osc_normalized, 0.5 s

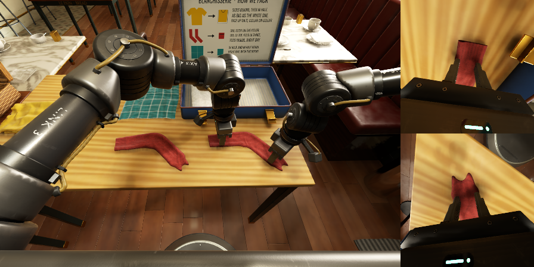R 438 -267 23, 4 4 -100, -67 74 0, 33. L 520 -81 23, 1 -5 -100, 100 8 0, 35. Base. Head 0 52. Camera 125 0 558, 61 0 -79, 0 -100 0

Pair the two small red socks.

[0.002, -0.002, -0.025, 0.000, 0.000, 0.000, 0.39, 0.001, -0.002, -0.026, 0.000, 0.000, 0.000, 0.37, 0.000, 0.000, 0.000, 0.000, 0.000]
